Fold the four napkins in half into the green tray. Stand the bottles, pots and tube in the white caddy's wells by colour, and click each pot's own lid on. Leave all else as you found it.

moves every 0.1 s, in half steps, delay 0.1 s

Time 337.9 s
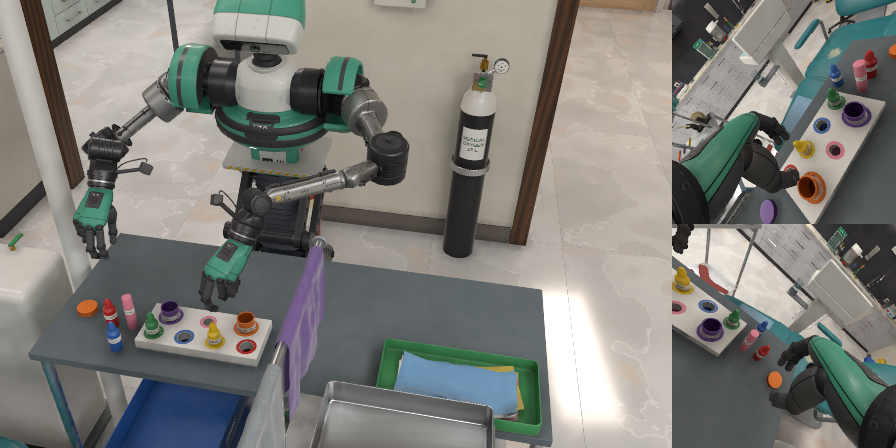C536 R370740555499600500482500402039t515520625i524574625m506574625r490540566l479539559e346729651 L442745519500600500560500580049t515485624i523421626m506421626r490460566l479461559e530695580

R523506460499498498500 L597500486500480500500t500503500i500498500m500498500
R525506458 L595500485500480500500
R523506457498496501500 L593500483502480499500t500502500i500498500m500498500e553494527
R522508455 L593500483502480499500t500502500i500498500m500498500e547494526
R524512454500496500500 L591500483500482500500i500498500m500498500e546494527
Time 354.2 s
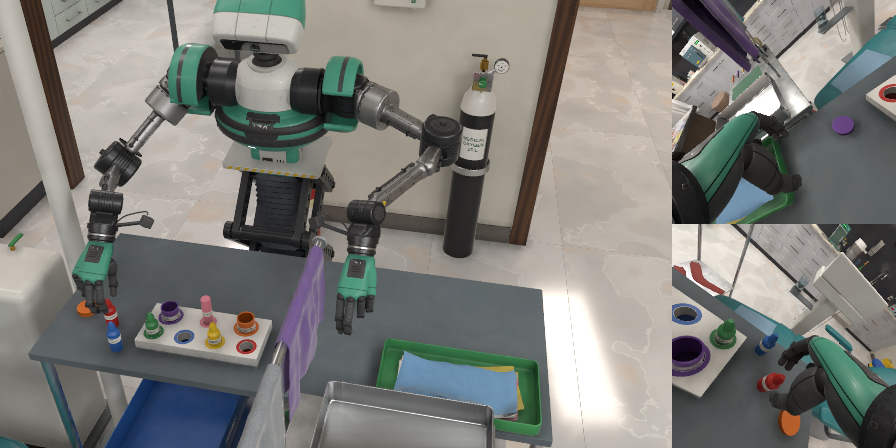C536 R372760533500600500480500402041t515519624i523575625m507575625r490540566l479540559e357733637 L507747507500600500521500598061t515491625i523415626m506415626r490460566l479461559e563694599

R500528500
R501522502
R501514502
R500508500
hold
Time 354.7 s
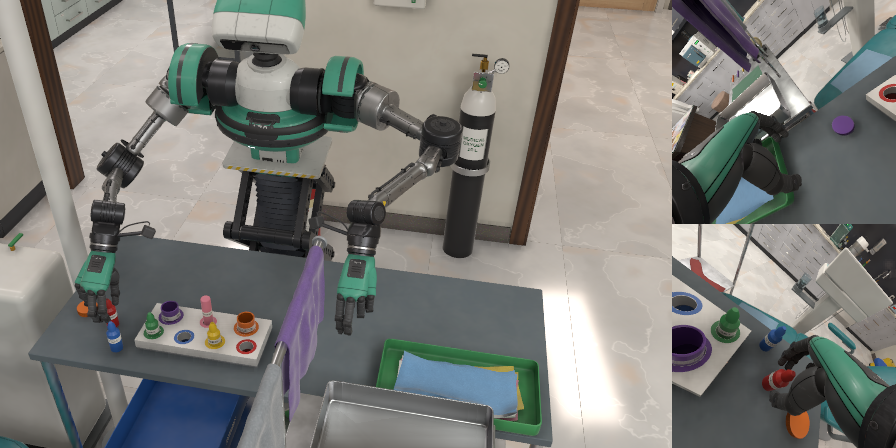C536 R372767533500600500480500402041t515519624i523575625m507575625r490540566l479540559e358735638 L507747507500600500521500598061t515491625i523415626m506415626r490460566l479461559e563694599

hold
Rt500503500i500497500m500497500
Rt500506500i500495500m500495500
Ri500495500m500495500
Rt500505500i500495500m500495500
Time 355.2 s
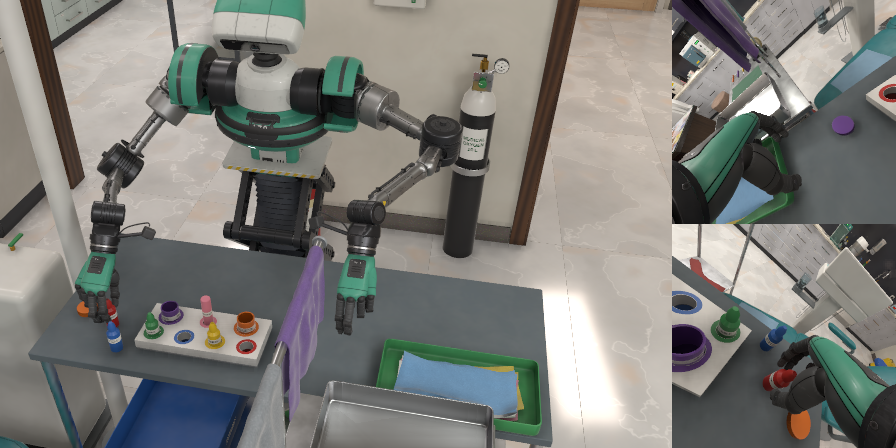C536 R372768533500600500480500402033t515523624i523571625m507571625r490540566l479540559e358735638 L507747507500600500521500598061t515491625i523415626m506415626r490460566l479461559e563694599

Rt500504500i500495500m500495500
Rt500504500i500495500m500494500
Rt500505500i500495500m500494500
Rt500500499i500495500m500499500
Rt500503499i500499500m499498499
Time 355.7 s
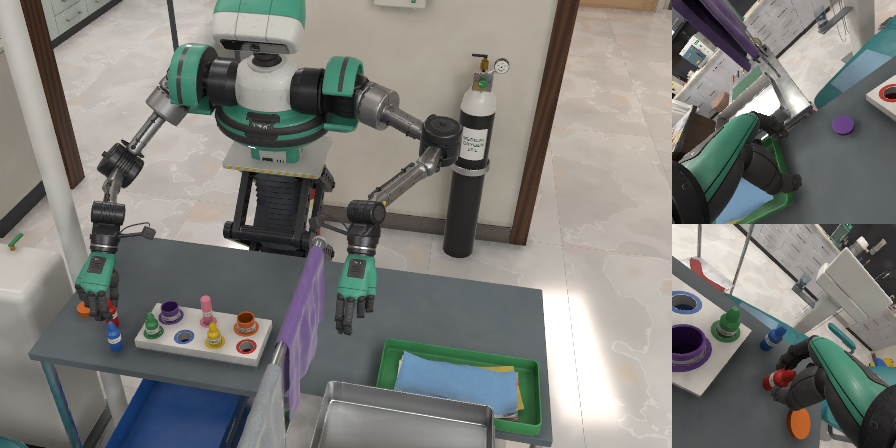C536 R372767533500600500480500402023t515527625i524564626m507565626r490540566l479540559e358735638 L507747507500600500521500598061t515491625i523415626m506415626r490460566l479461559e563694599

Rt501510498i500498499m499495498r500500499l500500499
Rt501515496i499496498m499493497r500500497l500500497
Rt501511498m500494498
Rr500500497l501500498
Rr500500497l501501498
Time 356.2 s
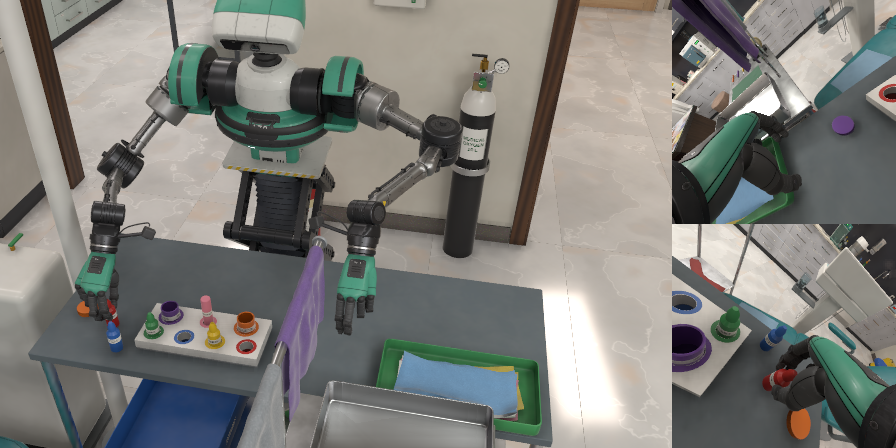C536 R372768533500600500480500402021t515528624i523564625m506564626r490540563l479540557e358735638 L507747507500600500521500598061t515491625i523415626m506415626r490460566l479461559e563694599

Rt500510497l501501498
Rr500500497l500500498
Rl500500498
Rr500501497l500500498
hold
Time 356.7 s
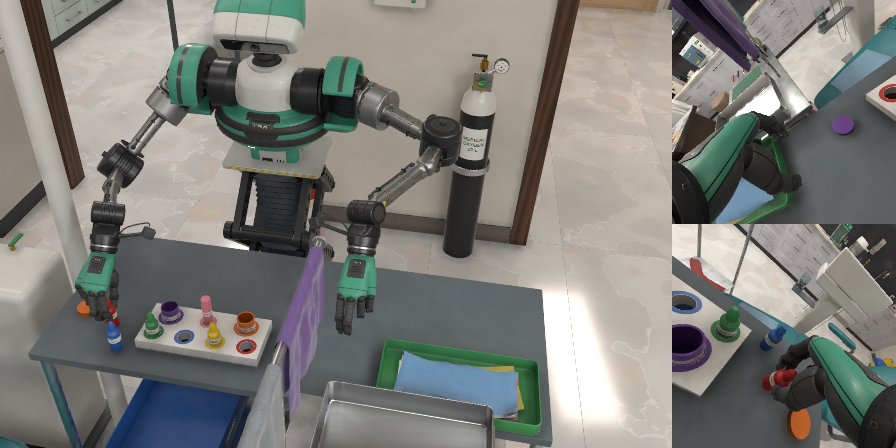C536 R372768533500600500480500402021t515528624i523564625m506564626r490540559l479540553e358735638 L507747507500600500521500598061t515491625i523415626m506415626r490460566l479461559e563694599

R500496500l500501498
R500486500r500501499
R501474502
R500468503
R500464500r499501499
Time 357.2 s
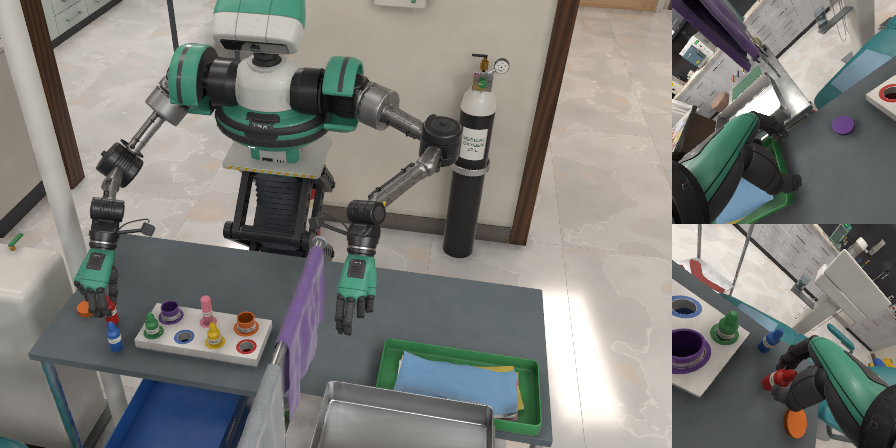C536 R372765533500600500480500402021t515528624i523564625m506564626r490542557l478541551e358734638 L507747507500600500521500598061t515491625i523415626m506415626r490460566l479461559e563694599

R503458498
R509454499500496500500
R517452496501492502500
R521452492501490502500
R528458490500488500500
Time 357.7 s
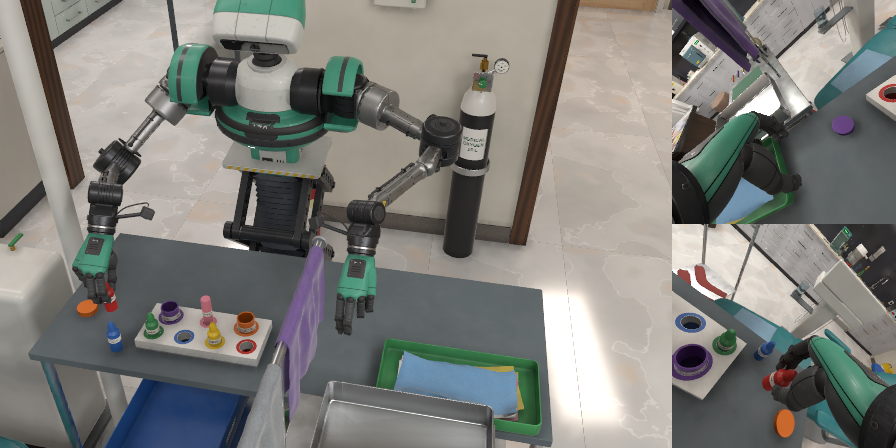C536 R375753532500600500483500401021t515528624i523564625m506564626r490542556l478541551e357731635 L507747507500600500521500598061t515491625i523415626m506415626r490460566l479461559e563694599

R534464489500488500500
R542470487500486500500
R550474484500486500500
R558478481500484500500
R563478478500482500500
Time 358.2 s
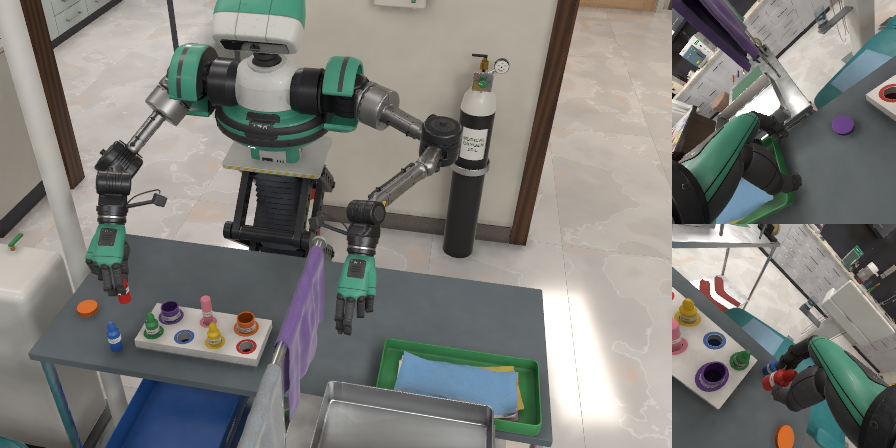C536 R385745529499600500496500400021t515528624i523564625m506564626r490542556l478541551e361728628 L507747507500600500521500598061t515491625i523415626m506415626r490460566l479461559e563694599

R567484477500482500500
R570488478499482498500t499510498
R568492479499480498500
R569496481500480500500
R568496479500480500500
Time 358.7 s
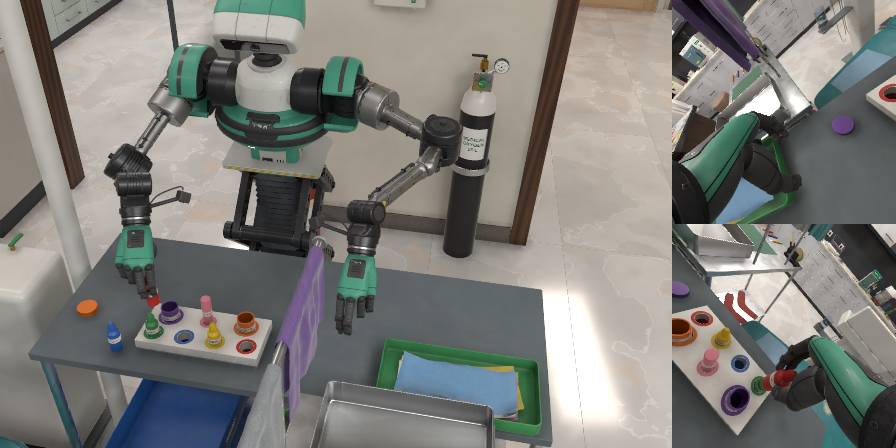C536 R401742524500600500511500401021t514528624i523564625m506564626r490542556l478541551e369725620 L507747507500600500521500598061t515491625i523415626m506415626r490460566l479461559e563694599

R569498481500480500500
R569498481499480498500
R569498481499480498500
R569498481500480500500
R568498482500480500500t500512497m500493497
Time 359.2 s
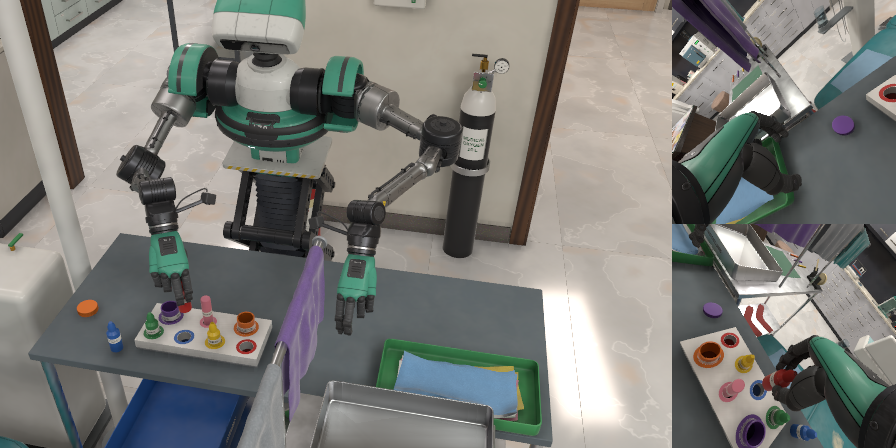C536 R421741518500600500531500405021t514528624i523564625m506564626r490542556l478541551e379722613 L507747507500600500521500598061t515491625i523415626m506415626r490460566l479461559e563694599

R566498483497480500500
R565500481497482500500t500513497i499495499
R565506481500482500500t501515496i499494498m500492497
R568510482500484500500e543472482
R565516484500484500500t501514496e536468485
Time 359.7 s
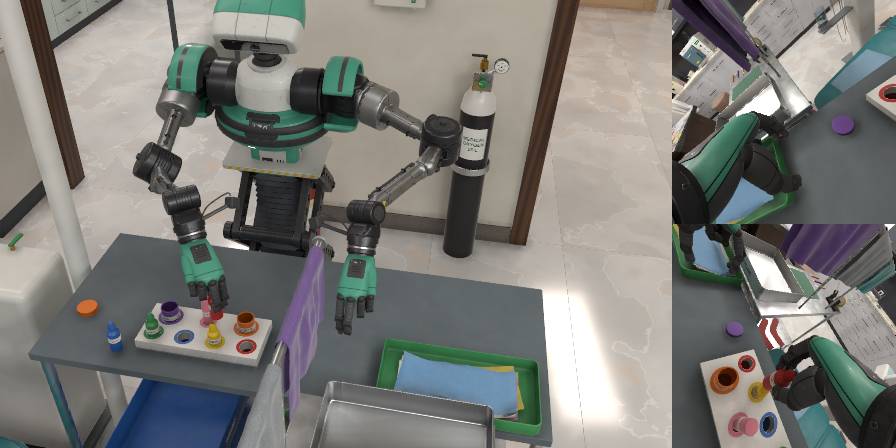C536 R439742513500600501547501412021t514528624i523564625m507564625r490542556l478541551e392717607 L507747507500600500521500598061t515491625i523415626m506415626r490460566l479461559e563694599

R554518487497486500500e526468484
R539520490497488500500e519476489
R529524492499490498500e517482493
R518532495499492498500e513490494
R514536495499494498500e509494499
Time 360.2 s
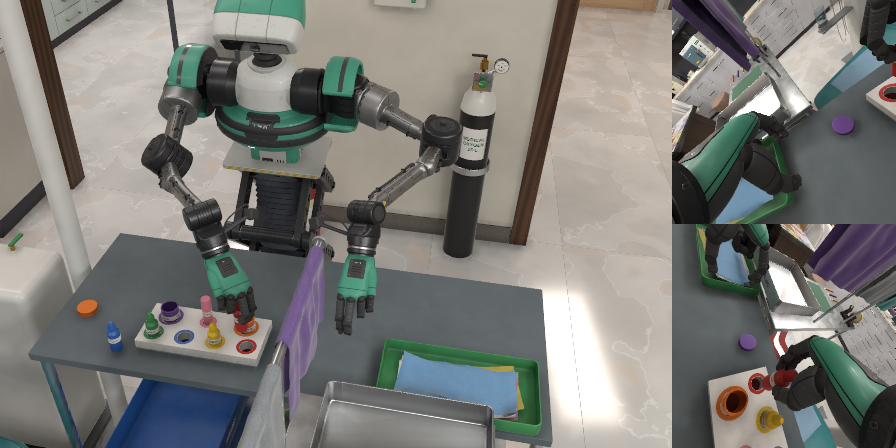C536 R451748510500600500557500418021t514528624i523564625m507564625r490542556l478541551e399709604 L507747507500600500521500598061t515491625i523415626m506415626r490460566l479461559e563695599

R506540498e504500499
R502538499500498500500e503502500
R500534500e500504500
R500528500e501504502
R500516500
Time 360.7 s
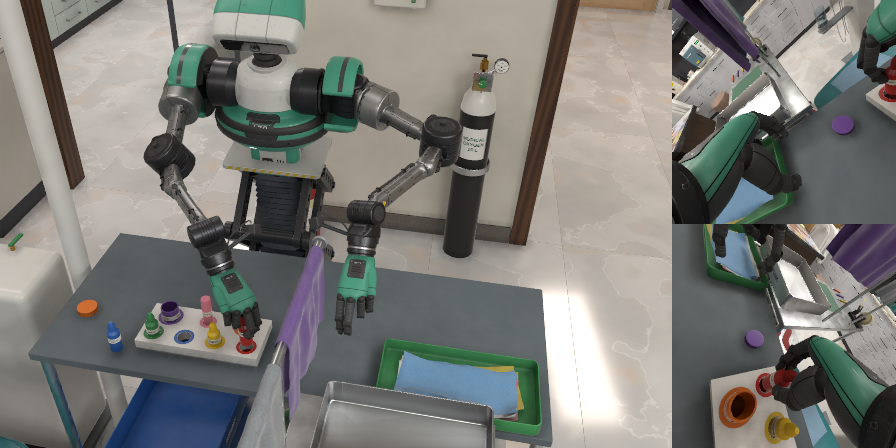C536 R452757509500600500559500419021t514528624i523564625m507564625r490542556l478541551e401709603 L507747507500600500521500598061t515491625i523415626m506415626r490460566l479461559e563695599

hold
hold
hold
R500500500497500502500
R501500502495500503500
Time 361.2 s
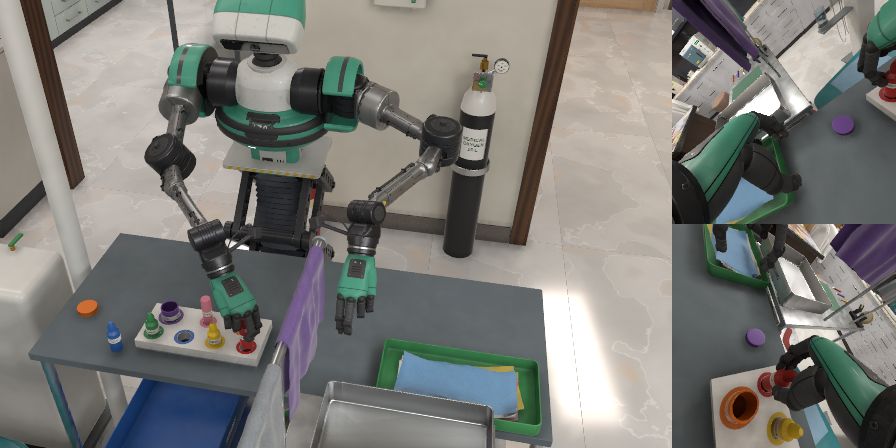C536 R453759509500600500559500419021t514528624i523564625m507564625r490542556l478541551e401709604 L507747507500600500521500598061t515491625i523415626m506415626r490460566l479461559e563694599

R501502502495500503500e487496499
R498504501e492492499
R500504500e496492498
R500504500e499496498
R498506501e498498497
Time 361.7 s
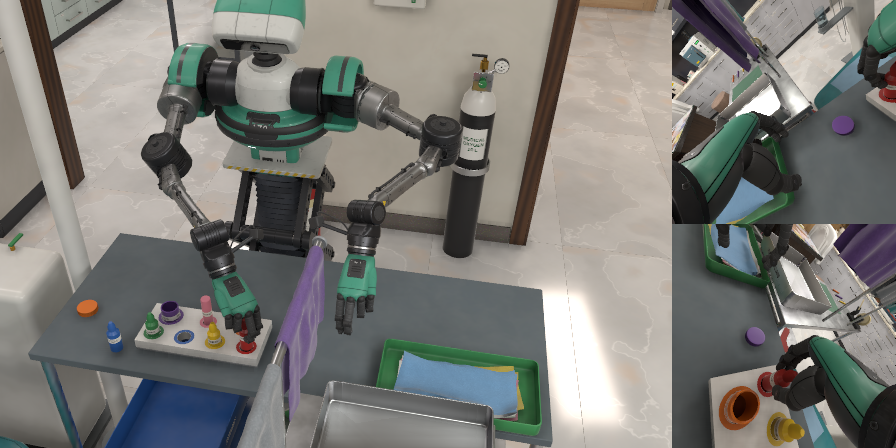C536 R453761509498600497559499419021t514528624i523564625m507564625r490542556l478541551e399708604 L507747507500600500521500598061t515491625i523415626m506415626r490460566l479461559e563694599

R500504500e499496498
R500506500e502494499
R500504500e502496499
R500502500e499498498
Re499500498
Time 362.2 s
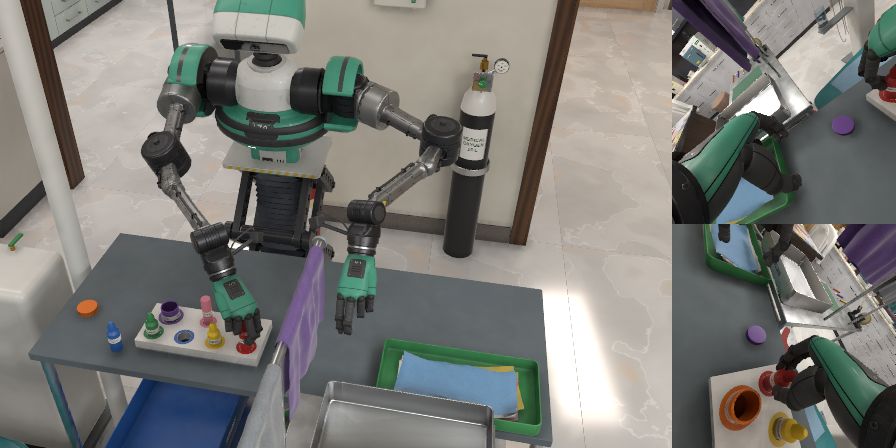C536 R453762509498600497559499419021t514528624i523564625m507564625r490542556l478541551e399707603 L507747507500600500521500598061t515491625i523415626m506415626r490460566l479461559e563694599

hold
hold
hold
R500500503
hold
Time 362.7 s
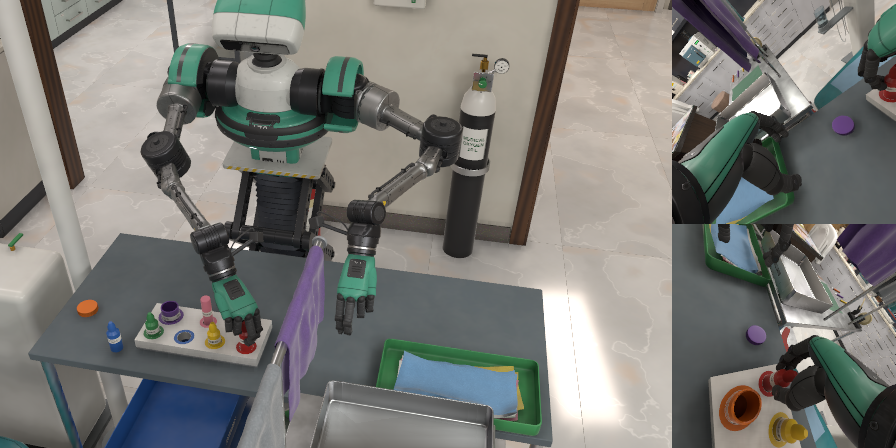C536 R453762509498600497559499419021t514528624i523564625m507564625r490542556l478541551e399707603 L507747507500600500521500598061t515491625i523415626m506415626r490460566l479461559e563695599

R498500501
R498500501
hold
hold
R500506500
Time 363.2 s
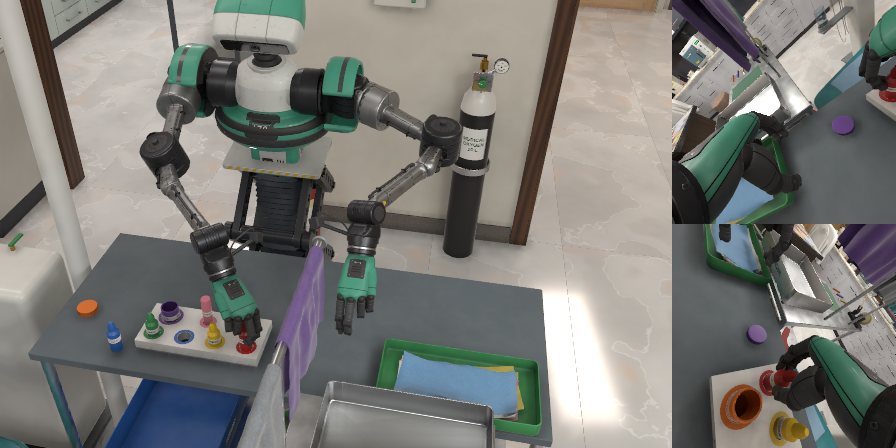C536 R452762509498600497559499419021t514528624i523564625m507564625r490542556l478541551e398708603 L507747507500600500521500598061t515491625i523415626m506415626r490460566l479461559e563695599

R500512500
R501514502t502514496i499494499e504496499
R500512500e503492498
R500510500e503494498
R500512503e499500498
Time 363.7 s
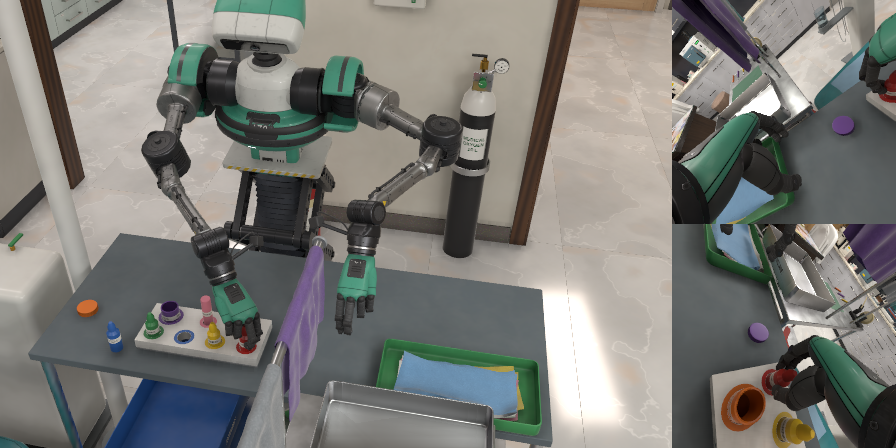C536 R452765509498600497559499419021t515528624i523564625m507564625r490542556l478541551e399707603 L507747507500600500521500598061t515491625i523415626m506415626r490460566l479461559e563694599

R500504500e500496497
R500504500e502498499
R500504500e502498499
L500500500
hold
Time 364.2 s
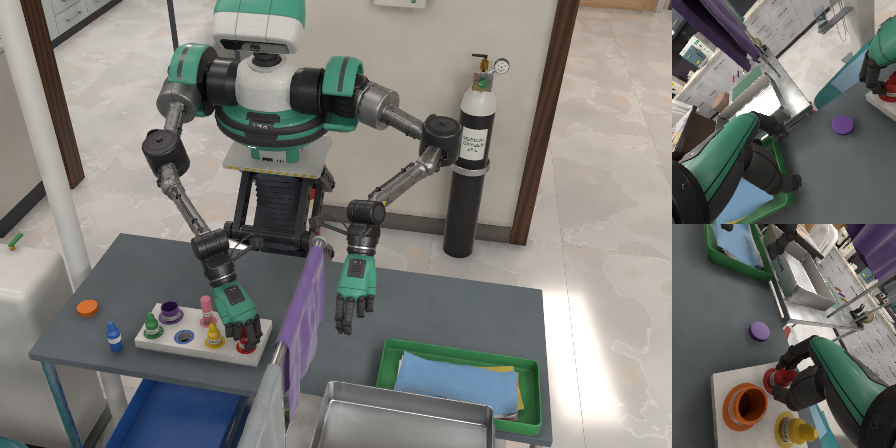C536 R452766509498600497559499419021t515528624i523564625m507564625r490542556l478541551e399706603 L507747507500600500521500598061t515491625i523415626m506415626r490460566l479461559e563694599

hold
Rt500507498i500497499m500496498
Rt500501500i500499500m500499500
Rt500499500i500501500m500501500
Rt500499500i500502500m500502500
Rt500498500i500503500m500502500
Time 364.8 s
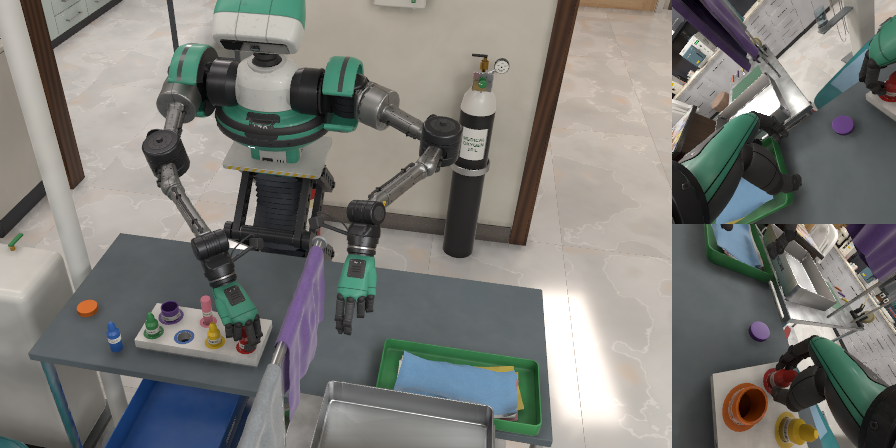C536 R452767509498600497559499419024t515526624i524565625m507565626r490542556l478541551e399706603 L507747507500600500521500598061t515491625i523415626m506415626r490460566l479461559e563694599

Rt500498500i500503500m500503500
Rt500496500i500505500m500505500r500500503l500500502
Rt500497500r500499504l500499503
Ri500503500r501497504l501498506
Rr500499505l500499504
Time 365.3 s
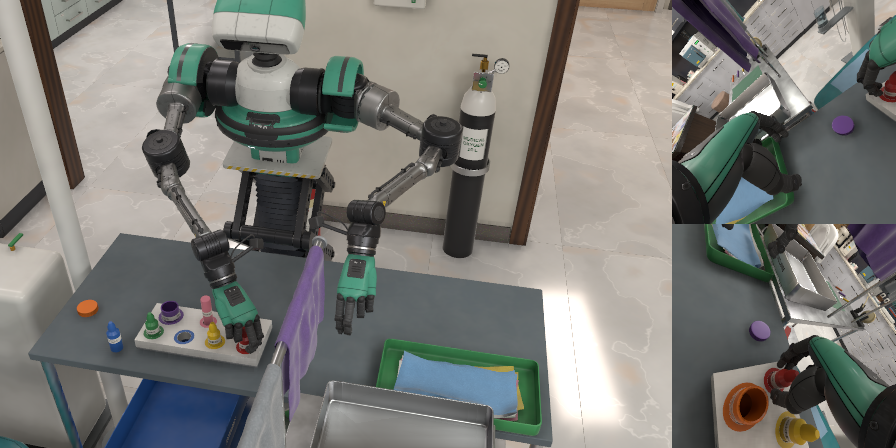C536 R452767509498600497559499419033t515523624i524570625m507571625r490542559l478541553e399706603 L507747507500600500521500598061t515491625i523415626m506415626r490460566l479461559e563694599

R500496500r500500504l500500503
R500488500r500501503l500500502
R501476502r500500502
R500462503r500500502
R498454501l501500501
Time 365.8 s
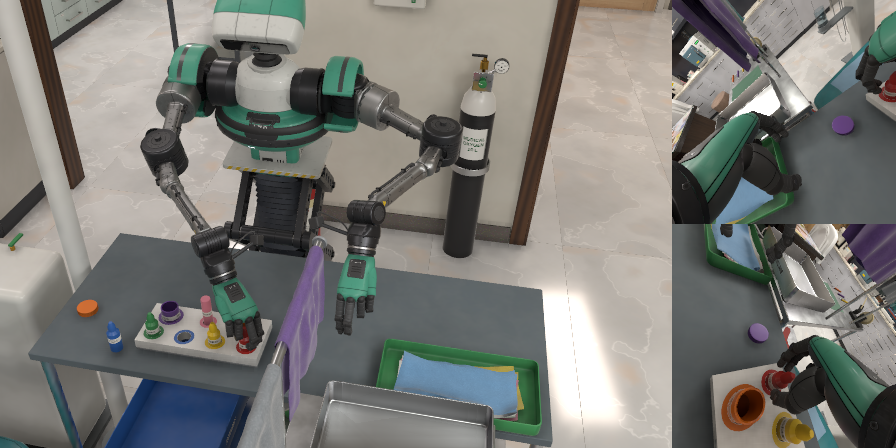C536 R453764509498600497559499419034t515522624i524571625m507571625r490541565l478540558e399705603 L507747507500600500521500598061t515491625i523415626m506415626r490460566l479461559e563694599

R500448500r500500501
R501458502
Rl500499501
hold
R500500500
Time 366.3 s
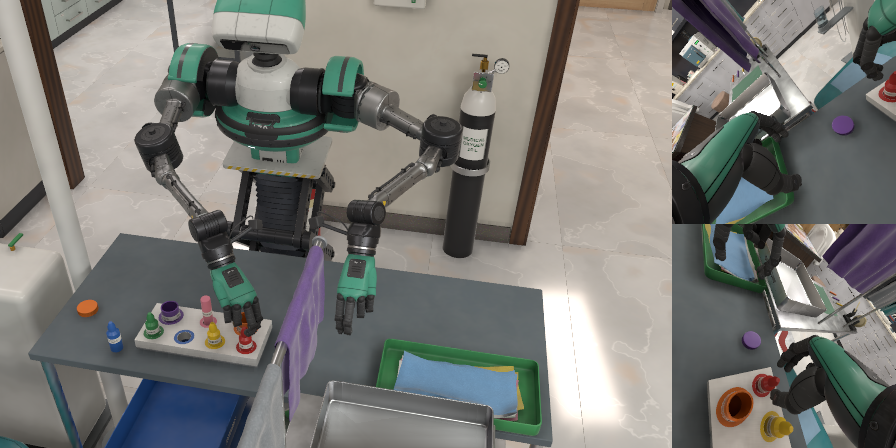C536 R452754510498600497559499419034t515522624i524571625m507571625r490541566l479539560e396701602 L507747507500600500521500598061t515491625i523415626m506415626r490460566l479461559e563694599

hold
R497490500502502499500
R494474499503504498500
R492462499503504498500t500499500i500501500m500501500
R487464499503506498500
R477472499503508498500t500498500i500502500m500502500
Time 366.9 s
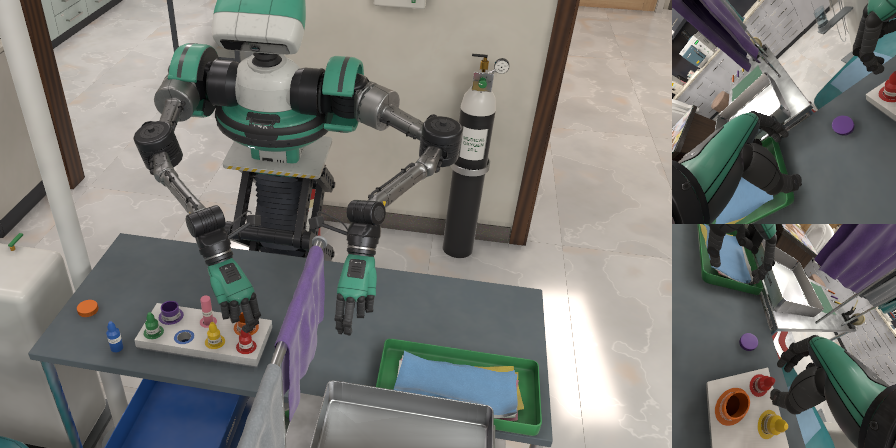C536 R452750509499600499557500418035t515522624i524571625m507572625r490541566l479539560e396699602 L507747507500600500521500598061t515491625i523415626m506415626r490460566l479461559e563694599

R464482501502510499500
R450488501500514500500t500498500i500502500m500502500
R435490501500516500500e446490511
R422492503500518500500t501498500i500502500m500502500
R413494505500520500500i500501500
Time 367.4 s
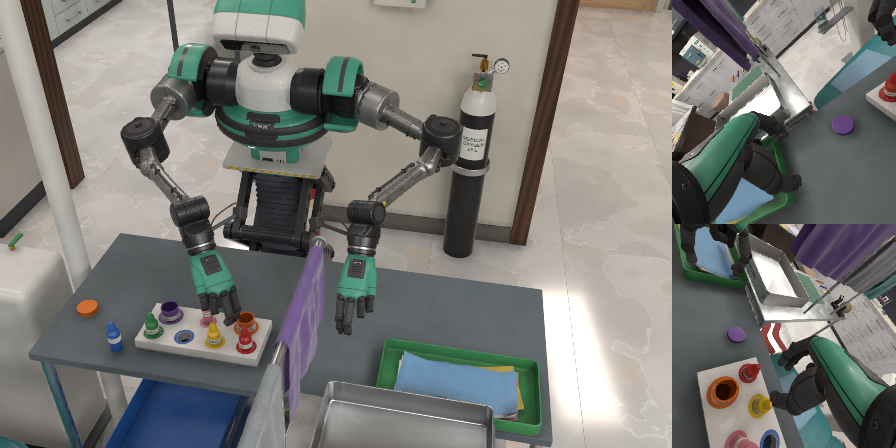C536 R441745509500600500548500412040t514520624i524574625m507574626r490541566l479539560e387697603 L507747507500600500521500598061t515491625i523415626m506415626r490460566l479461559e563694599

R411498506500520500500
R414498506500518500500
R417500507502518499500
R415500508502518499500e453494523
R415500508500518500500
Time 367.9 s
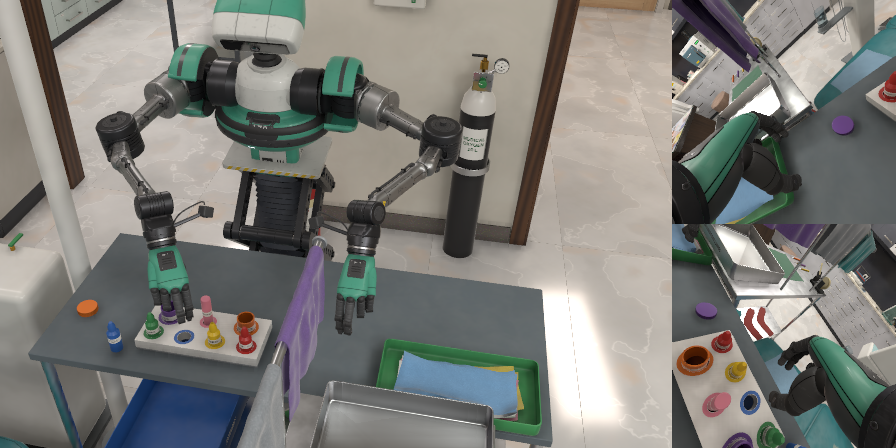C536 R420745510500600499534499406042t515518624i524575625m507576626r490541566l479539560e371697609 L506747507500600500521500598061t515491625i523415626m506415626r490460566l479461559e563694599

R416498510500516500500
R419502510501516502500
R421502509501516502500
R426504510500514500500
R431506509500514500500
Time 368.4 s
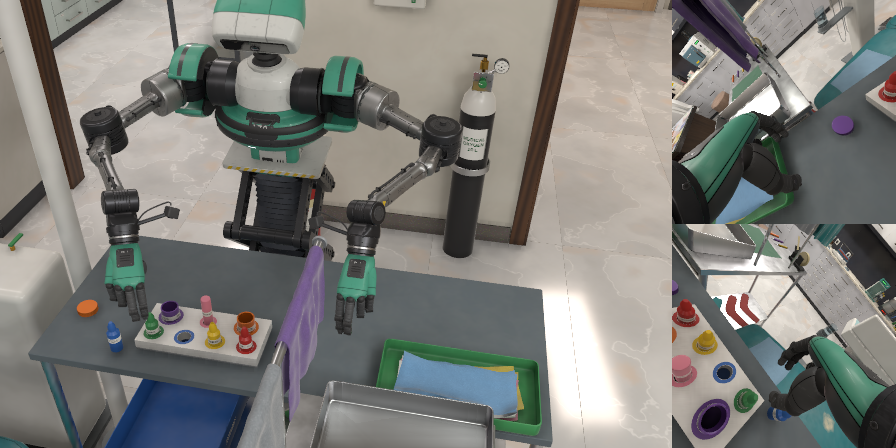C536 R396745512500600500517500401042t515518624i524575625m507576626r490541566l479539560e360697615 L506747507500600500521500598061t515491625i523415626m506415626r490460566l479461559e563694599

R437514508500514500500e477498519
R442528509500512500500
R454536508500508500500
R473538504500504500500
R487538502
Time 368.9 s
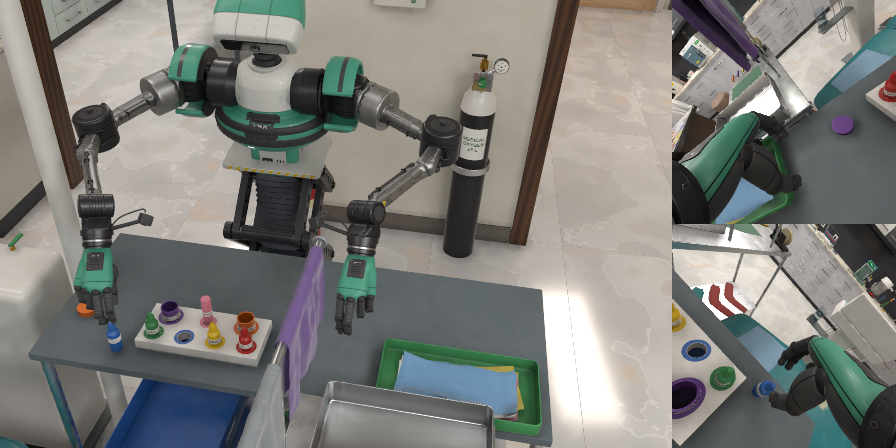C536 R381750515500600500507500400042t515518624i524575625m507576626r490541566l479539560e354698620 L506747507500600500521500598061t515491625i523415626m506415626r490460566l479461559e563695599

R497538500
R501530502
R501514502
R498502501
hold
